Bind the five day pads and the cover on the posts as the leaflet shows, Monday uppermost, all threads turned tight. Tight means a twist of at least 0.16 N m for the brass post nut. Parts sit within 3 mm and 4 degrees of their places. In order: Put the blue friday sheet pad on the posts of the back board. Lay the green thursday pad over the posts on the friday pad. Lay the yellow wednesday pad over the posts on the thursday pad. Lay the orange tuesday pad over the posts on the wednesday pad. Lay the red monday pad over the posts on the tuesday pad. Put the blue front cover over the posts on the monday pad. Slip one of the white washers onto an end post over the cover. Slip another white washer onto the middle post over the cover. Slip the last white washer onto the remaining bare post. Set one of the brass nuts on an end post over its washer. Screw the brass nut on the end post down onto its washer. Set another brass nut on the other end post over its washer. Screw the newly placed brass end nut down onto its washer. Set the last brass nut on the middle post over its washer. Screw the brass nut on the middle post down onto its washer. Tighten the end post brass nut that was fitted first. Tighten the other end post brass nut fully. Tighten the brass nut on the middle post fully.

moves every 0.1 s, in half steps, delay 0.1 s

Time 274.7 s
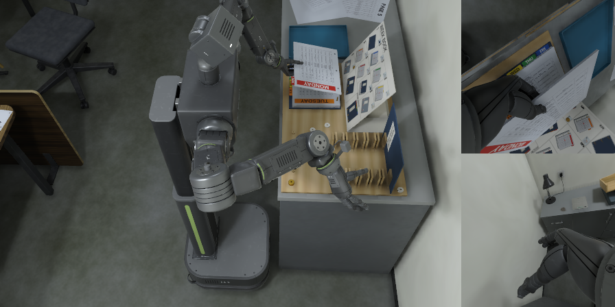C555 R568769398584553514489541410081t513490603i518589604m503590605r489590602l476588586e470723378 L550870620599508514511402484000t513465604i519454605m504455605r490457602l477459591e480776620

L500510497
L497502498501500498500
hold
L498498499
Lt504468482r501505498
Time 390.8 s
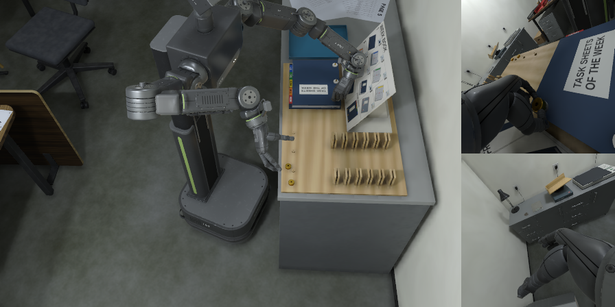C555 R517777436583553481456541420081t513490603i518589604m503590605r489590602l476588586e418732454 L590894588498600497565503576011t514477590i515445591m505462553r492465547l482466543e548814626

L497498500501482498500t501492497i501508497r500499500l500499500
L497498500503462500500t500497499i500503499
L499500502503432500500t500501500i500499500r500501500l500501500
L498500503501406498500r500501500l500501500
L498498503501388498500t500502500i500498500
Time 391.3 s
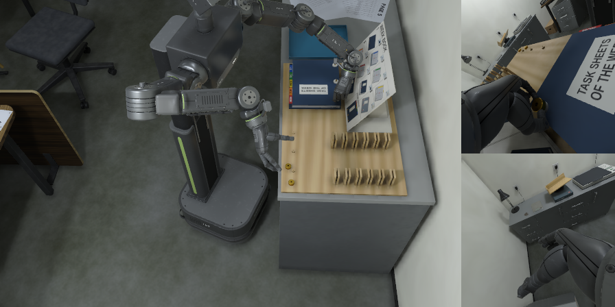C555 R517777436583553481456541420081t513490603i518589604m503590605r489590602l476588586e418732454 L590895588499600498545502589012t514478591i515444592m505462553r492465548l482466543e547813632

L498498503498382499500t500502500i500498500
L499496502498390499500
L499498502498402499500
L500496500498416499500
L497496500497442498500
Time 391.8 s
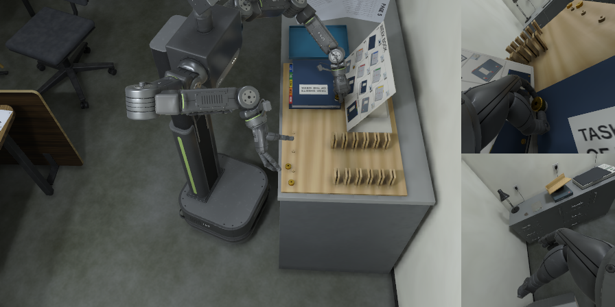C555 R517777436583553481456541420081t513490603i518589604m503590605r489590602l476588586e419732454 L590895589500600500470500595016t514480591i515442592m505462553r492466548l482466543e540807649

hold
L496496499m500501504r500500502l500500502
Li499500500m500501506r500501505l500501503
Lm500501506r500501504l501501505
Lm500500505
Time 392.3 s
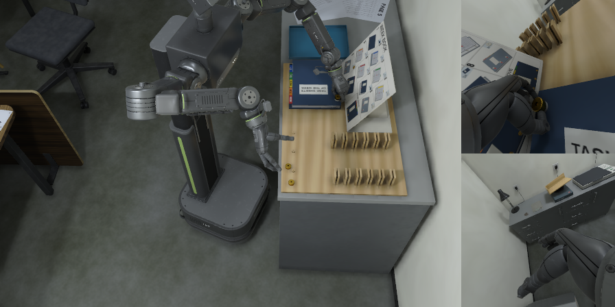C555 R517777436583553481456541420081t513490603i518589604m503590605r489590602l476588586e419732454 L590895588501600499453502588015t514480591i515442592m505464558r492466551l482467545e541803651

Lr500500502l500500503
L498498499500502500500t501495500i501505500m500500503r500500504l500500503
L498498499500504500500l500500502
L497498500500506500500i501505500
L497500500500510500500t500499499i500502499
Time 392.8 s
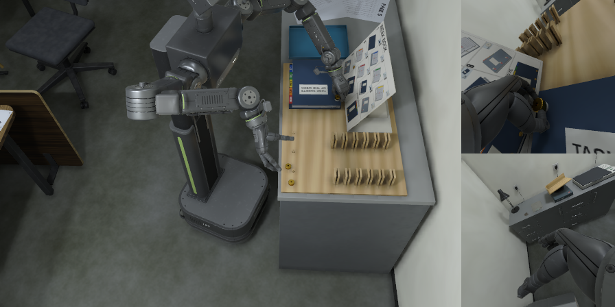C555 R517777436583553481456541420081t513490603i518589604m503590605r489590602l476588586e419732454 L590894588501600499454502589011t514478591i515445592m505464563r492467555l482467550e541803651

L499500502502530501500t500495497i500505497m500500498r500499498l500500498
L497500500502564501500t501491496i502509495m500500497r500500497
L497500500500594500500i502510495l501500498
L497498498497614500500t501490497i502511496m500500497r500500498l501499498
L496498499496624499500m500500497r500500498
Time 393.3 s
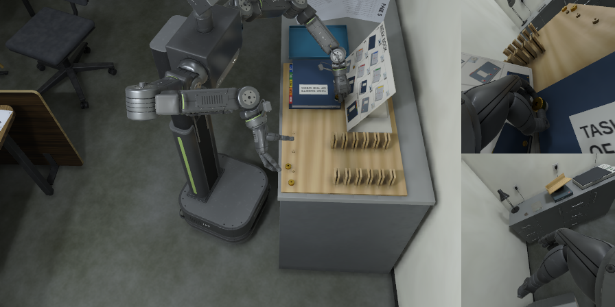C555 R517777436583553481456541420081t513490603i518589604m503590605r489590602l476588586e419732454 L590895588500600500490500599010t515477590i515445591m505464560r492467553l482467548e541808649

L496498499497630500500r500500498l500500498
L496498499497620500500i502511495m500500497r500500498l500500498
L496498499499582502500
Lt501490496m500500497r499500498l500500498
hold
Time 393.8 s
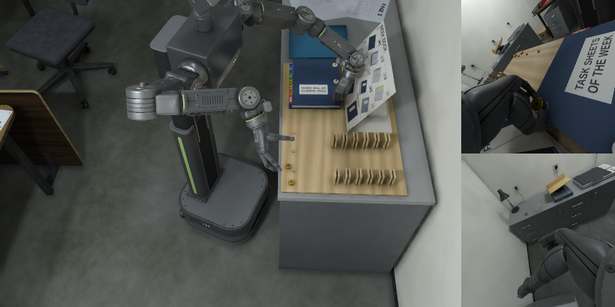C555 R517777436583553481456541420081t513490603i518589604m503590605r489590602l476588586e419732454 L590895588499600497562503578010t514477591i515445592m506464556r492467550l482466545e548814629

hold
Lm500499499r500499499l500499499
L497498500500500500500
hold
hold
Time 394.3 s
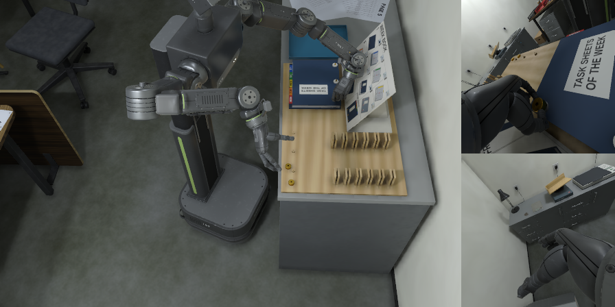C555 R517777436583553481456541420081t513490603i518589604m503590605r489590602l476588586e418732454 L590895588498600497565503576011t514477591i515445592m505463553r492466548l482466543e548814626

Lm500499499r500499499l500499499
hold
L497498500502492497500t501495498i501505497
L497498500504476498500t500501500i500501500m500501501r500501501l500501501
L496500502504448498500i500499500
L498500503503418500500t500502500i500498500
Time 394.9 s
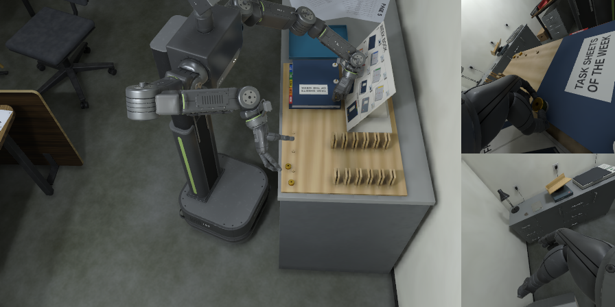C555 R517777436583553481456541420081t513490603i518589604m503590605r489590602l476588586e418732454 L590895588499600498559502581012t514478591i515445592m505462553r492466548l482465543e548814628

L499500504500396500500t500502500i500497500
L499498504498384499500
L498498503498384499500
L499496502500392497500i499499500m500500503r500500503l500500501
L500496500500402497500t500499500m500500505l500500502
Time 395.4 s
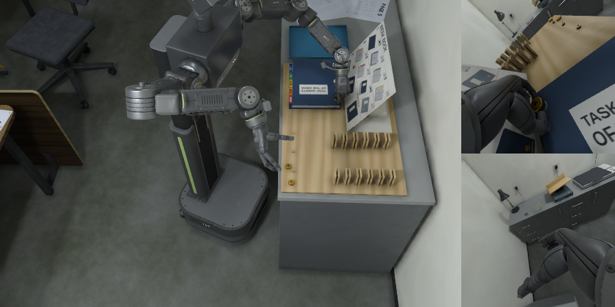C555 R517777436583553481456541420081t513490603i518589604m503590605r489590602l476588586e419732454 L590895588500600500490500599016t514481591i515442592m505463554r492466549l481466544e541810646

L498494499497430498500l500500502e511452516
L497494498494460498500m500500503r500500502
L496496499m500500503l500500501
Lm500500503r500500503l501502503
Lr500500502
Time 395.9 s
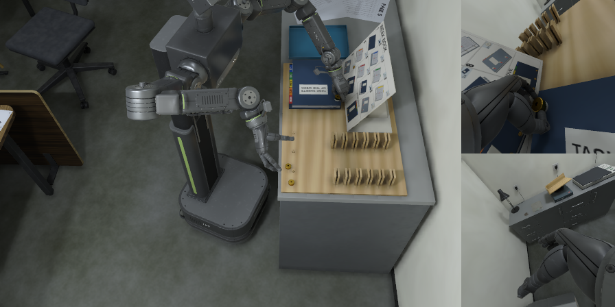C555 R517777436583553481456541420081t513490603i518589604m503590605r489590602l476588586e419731454 L590895588501600499453502588015t514480591i514441592m505463560r492466552l481466546e542803651

Lm500500502r500500502l500500501
Lt501496500i501505500l500500502
L497498500500504500500t501495500r500500501
L497498500500506500500i501506500
L497498500500510500500t500499499i500503498
L497498500502522501500t500495497i501506496m500500498r500500498l500500498
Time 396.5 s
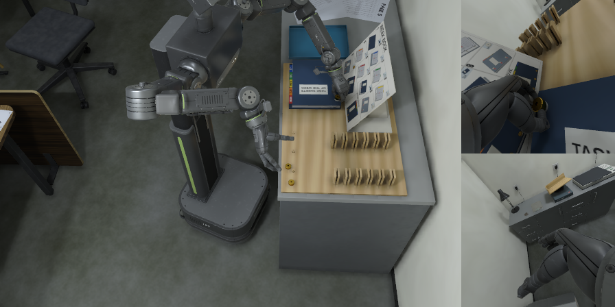C555 R517777436583553481456541420081t513490603i518589604m503590605r489590602l476588586e419731454 L590894588501600498454502589011t514478591i515444593m505463562r492466555l482467550e541803651

L497500500502552501500t501491495i502510494m500500497l501500498
L497498500500584500500r500500497
L496498499497608500500t501490496i502511495m500500497l501499498
L496498499497622500500r500500498
L496498499497630500500i501511496m500500497r500500498l500500498
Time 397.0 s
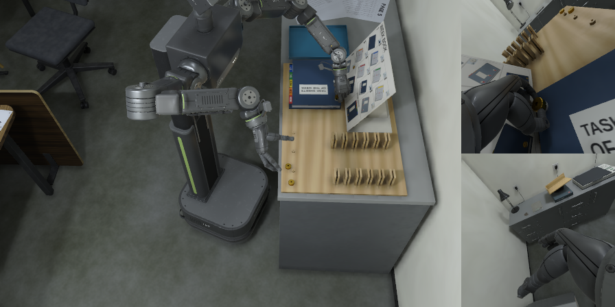C555 R517777436583553481456541420081t513490603i518589604m503590605r489590602l476588586e419731454 L590895588500600499493501600011t515477590i515445591m505463559r492466553l483467548e541809647

L496498499497628500500r500500498l500500498
L496496499497594500500
L496496499500554500500i502511495m500500498r500500498l500500498
hold
hold
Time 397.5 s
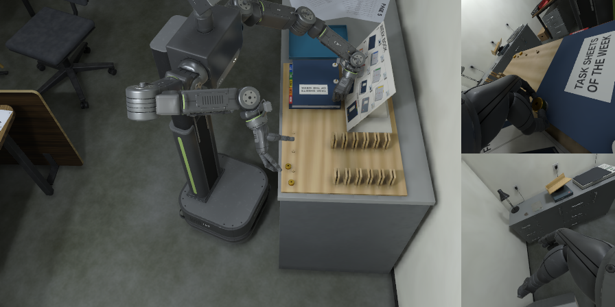C555 R517777436583553481456541420081t513490603i518589604m503590605r489590602l476588586e419731454 L590895588499600497563503578011t515477590i514445592m506463556r492466550l482467545e548814628

Lt500490496m500500498r500499499l500499499
hold
L496498502501492498500t500494498i501506497m500500499
L496498502501476498500t500499500i500501500m500500501r500501500l500501500
L496498502501450498500t500501500i500499500
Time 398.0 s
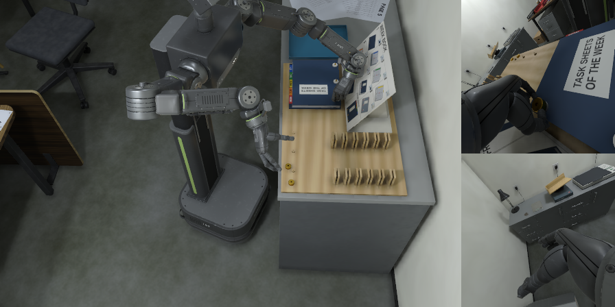C555 R517777436583553481456541420081t513490603i518589604m503590605r489590602l476588586e418732454 L590895588499600498565503576011t514477591i514445592m506463553r492466548l482466543e548814627

L498498503500420500500t501502500i500498500r500501501
L499498502500398500500t501503500i500498500
L499498502500384500500i500498500
L499498502500384500500t500501500
L498498503498392499500t500499500i500499500m500500503r500500501l500500502
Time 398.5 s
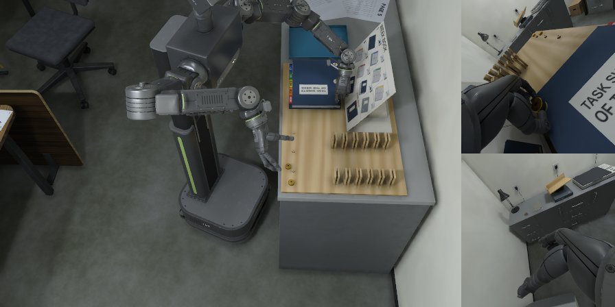C555 R517777436583553481456541420081t513490603i518589604m503590605r489590602l476588586e419732454 L590895588500600499516501599015t515480591i514442592m506463554r492467549l482467544e543812642

L499496502498402499500i500499499m500500505r500500503
L497494500497426498500l501501502
L497494498494456498500m500500503l501501502e514464505
Lt499500499m500500502r500500502l500500501
Lm500500502l500500501
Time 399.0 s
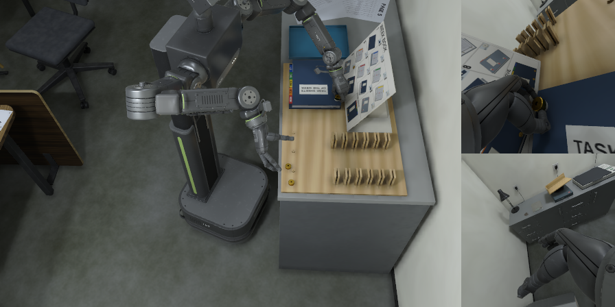C555 R517777436583553481456541420081t513490603i518589604m503590605r489590602l476588586e419731454 L590895588501600499455501589015t515480591i514441591m506463559r492467552l482468546e541803651

Lm500500502l500500501
Lr499500501
L497498500t500497500i500503500m500500501r499499502l500499503
L497498500500502500500t500496500i500505500
L497498500500506500500
L497498500500510500500t500501500i500501500
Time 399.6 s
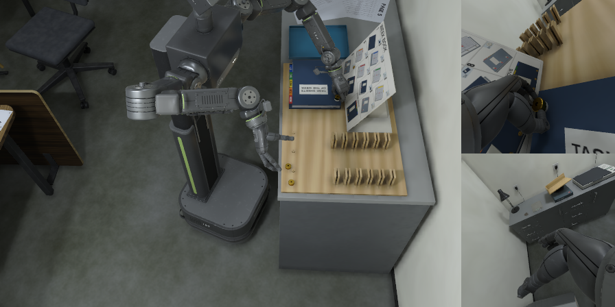C555 R517777436583553481456541420081t513490603i518589604m503590605r489590602l476588586e419732454 L590895588501600498453502588012t514478590i514443591m505463562r491466555l482467549e542802651

L497500500503520500500t501497499i501503498m500500499
L497500500503550500500t501493497i502507496m500500497r500500497l500500498
L497500500500580500500t501490497i502509496l501500498
L497498500497606500500m500500497
L496498499497622500500t500491497i501510496m500500497r500500498l501500498
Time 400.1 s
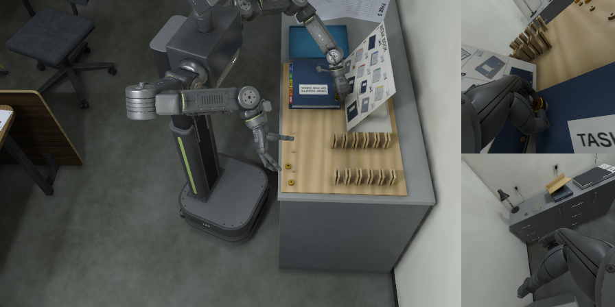C555 R517777436583553481456541420081t513490603i518589604m503590605r489590602l476588586e419732454 L590895588500600500475500597011t515477590i515444591m506463560r491466553l482467548e541806649

L496498499497630500500r500500498
L496498499497628500500m500500497r500500498l500500498
L496498499500598500500r500500498l500500498
L496496499500556500500
Lm500500498r500499498l500499498
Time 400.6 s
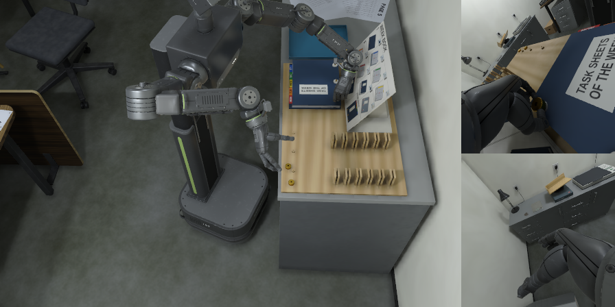C555 R517777436583553481456541420081t513490603i518589604m503590605r489590602l476588586e419732454 L590895588499600498557503582011t514477590i514444591m506463555r492466551l482467546e547814630

hold
L496498502
Lt502490496m500499499r500499498l500499499
L497498500500500500500
hold
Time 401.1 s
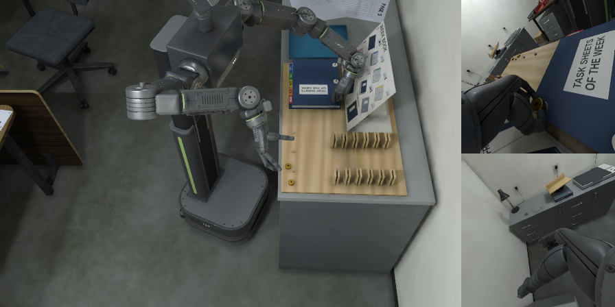C555 R517777436583553481456541420081t513490603i518589604m503590605r489590602l476588586e418732454 L590895588498600498565503576011t513477590i514445591m506463553r492465548l482466544e548814627

hold
hold
L497498500502484497500t501493497i501507497r500499500
L496498502504464498500t500498499i500502499r500499500
L498498503504432498500t500501500i500499500r500501500
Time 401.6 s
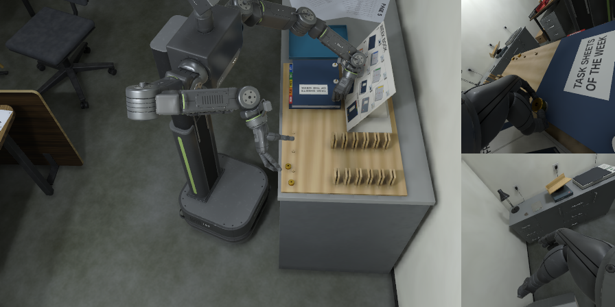C555 R517777436583553481456541420081t513490603i518589604m503590605r489590602l476588586e418732454 L590895588498600497562503579011t514477590i514445591m506462553r492464547l482465543e548814627

L498498503501406498500t500502500i500498500r500501500
L498498503500386500500t500502500i500498500
L498498503498380499500
L499498502498388499500
L499498502498402499500
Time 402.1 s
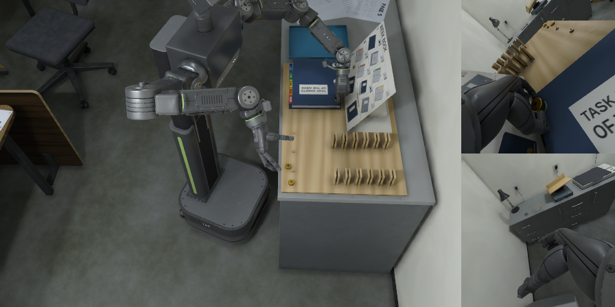C555 R517777436583553481456541420081t513490603i518589604m503590605r489590602l476588586e418732454 L590895588500600499498501600015t513479590i514442592m506462553r492465547l482465543e542810645

L500496500498416499500
L498496499497442498500
hold
L496496499m500500501r500500501l500501501
Lt501500500m500501505r500502502l500500502
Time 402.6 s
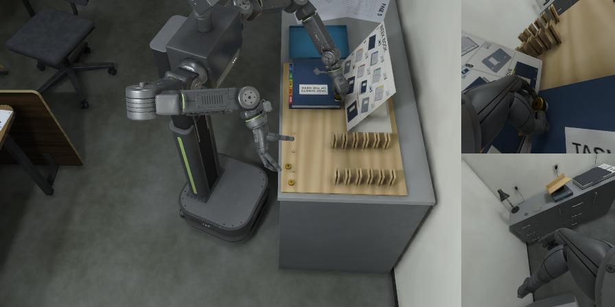C555 R517777436583553481456541420081t513490603i518589604m503590605r489590602l476588586e419732454 L590895588501600499453502588015t513479590i514442591m506462553r492465547l482465543e541803651

Lm500502506r500501505l500501504
Lm500500505
Lt501495500i500505500m500500505r500500506l501502505
L498498499500504500500
L497498500500508500500i499500500
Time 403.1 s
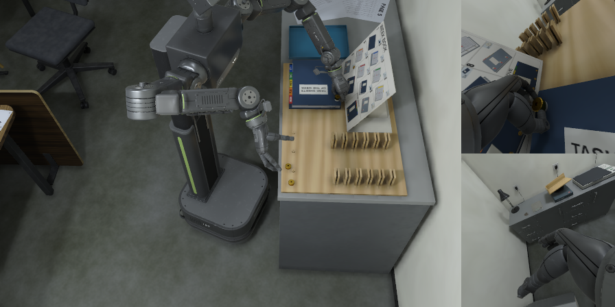C555 R517777436583553481456541420081t513490603i518589604m503590605r489590602l476588586e419732454 L590895588501600499453502588012t514478591i514443592m506463561r492466554l482467549e541802651

L497498500500512500500t500499499i501502499
L499500502500530500500t500495498i501506497m500500498r500500498l500499498
L498500499500562500500t501492496i502511495m500500497l501500498
L498500499500592500500t501491496r500500497l501500498
L497498498497614500500t500491496i502511495m500500497l501500498
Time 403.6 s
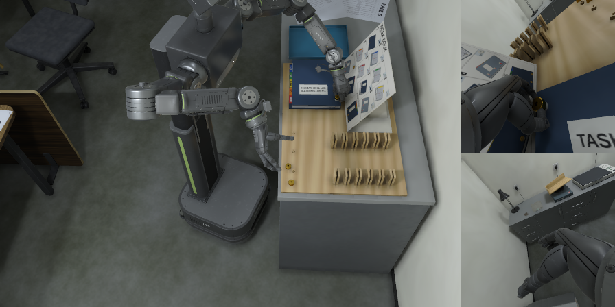C555 R517777436583553481456541420081t513490603i518589604m503590605r489590602l476588586e419732454 L590895588501600500474501597010t515477590i514444591m506463560r492467554l483467548e540806650

L497498498497624500500i502511496r500500498l500500498
L496498499497630500500m500500497r500500498l500500498
L496498499499620502500r500500498l500500498
L496496499500582500500
Lm500500498r500500498l500500498
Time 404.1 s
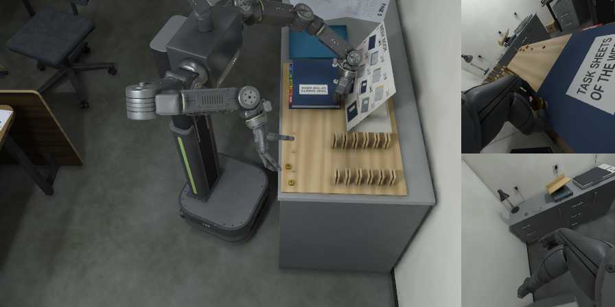C555 R517777436583553481456541420081t513490603i518589604m503590605r489590602l476588586e419732454 L590895588499600498556502583010t514477590i515445592m506463556r492467551l482467545e546814633

hold
hold
Lt501490496m500499498r500499499l500499499
Lt501491496i502509495
L497498500500490500500t501496498i501504498m500500499
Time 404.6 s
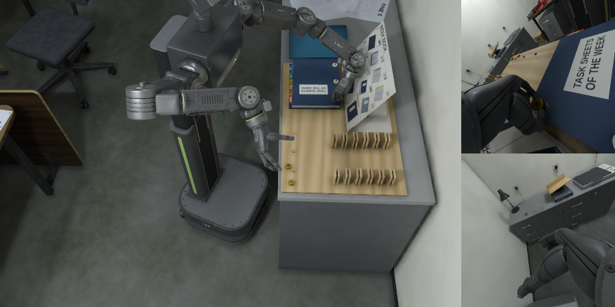C555 R517777436583553481456541420081t513490603i518589604m503590605r489590602l476588586e418732454 L590895588499600498565502576011t514477590i515445592m506463553r492466549l482467544e548814627

L497498500500472500500t500501500i499500500m500501501r500501501l500501501
L496498502501442498500i500499500
L498500503501412498500t500502500i500498500
L498498503500392500500t500502500i500497500
L499498504500382500500
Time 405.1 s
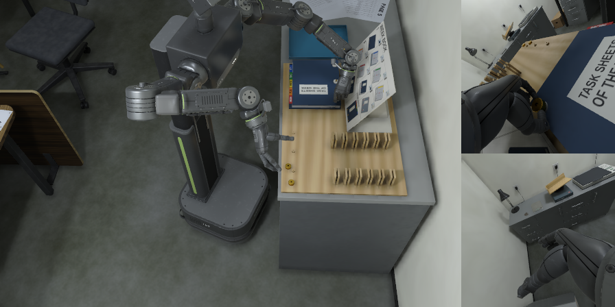C555 R517777436583553481456541420081t513490603i518589604m503590605r489590602l476588586e418732454 L590895588500600499535501594013t514479591i515443592m506463554r492467549l482467544e545813636

L500496503498386499500
L499498502498396499500m500500504r500500503l500500501
L498496499498408499500m500500505
L497496498497434498500m500500505l500500501e513452513
Lm500500503r499499503l500500501
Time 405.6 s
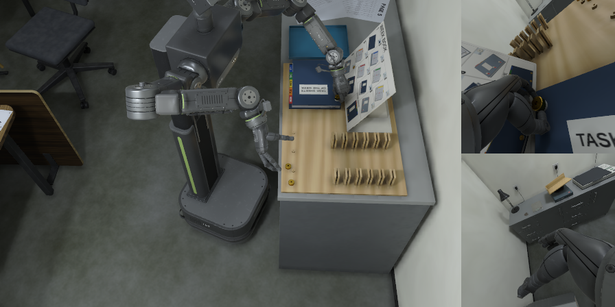C555 R517777436583553481456541420081t513490603i518589604m503590605r489590602l476588586e419732454 L590895589500600500462500592015t514480591i514441592m506464558r492467552l482467545e540806650

L497496500m500500503
Ll500499503
Lr500500502
Lm500500501
Ll500500501
Lt500498500i500503500l501501502
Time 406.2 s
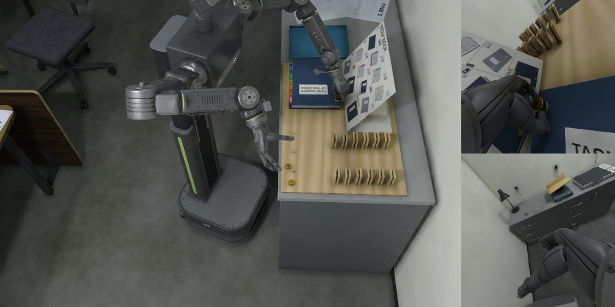C555 R517777436583553481456541420081t513490603i518589604m503590605r489590602l476588586e419732454 L590895588501600499453502588015t514480591i514441592m506464562r492467556l482466549e542802651

L497498500500502500500t501495500i501506500
L497498500500504500500
L497498500500508500500t500498500i500501499
L497500500500516500500t500498498i500504497r500500499l500500499
L497500500500544500500t500494497i501508496m500500498r500500497l500500498
L497500500500576500500t501491496i502511495m500500497
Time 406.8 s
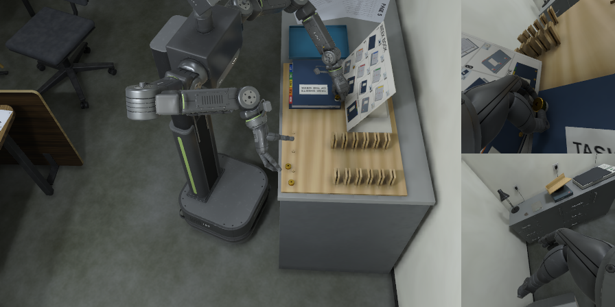C555 R517777436583553481456541420081t513490603i518589604m503590605r489590602l476588586e419732454 L590895588501600499457502590011t514478591i514444592m506464562r492467556l482467550e541803651

L497498500499602502500l501500498
L497498498497620500500t501491497i502511496m500500497r500500498l501499498
L496498499497628500500m500500497r500500498
L496498499497630500500r500500498l500500498
L496498499497604500500i502511495m500500497r500500498l500500498
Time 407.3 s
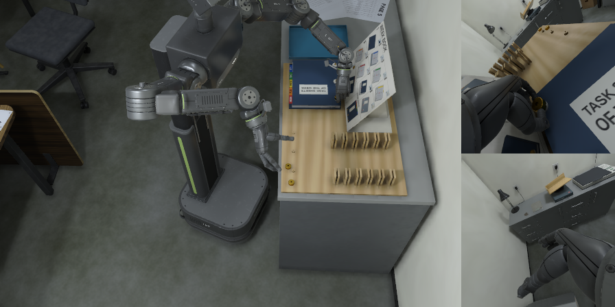C555 R517777436583553481456541420081t513490603i518589604m503590605r489590602l476588586e419732454 L590895588500600499523501597010t515477590i515444592m506464558r492467552l483467547e544812641

L496498499500564500500
Lm500500498r500500498l500500498
L496498502
Lm500499498r500499498l500499499
hold
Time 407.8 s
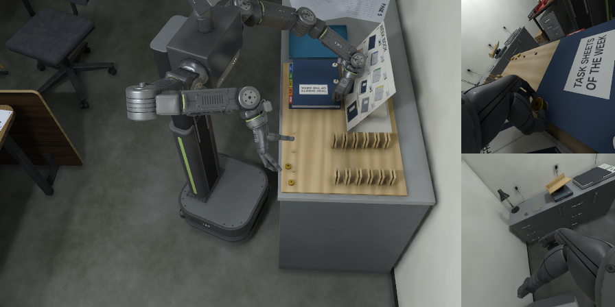C555 R517777436583553481456541420081t513490603i518589604m503590605r489590602l476588586e418732454 L590895588499600498564503576010t514477590i515445592m506464554r492467549l482467544e548814627

L497498500500500500500
hold
Lr500499499l500499499
hold
L497498500501498498500t500492497i501509496
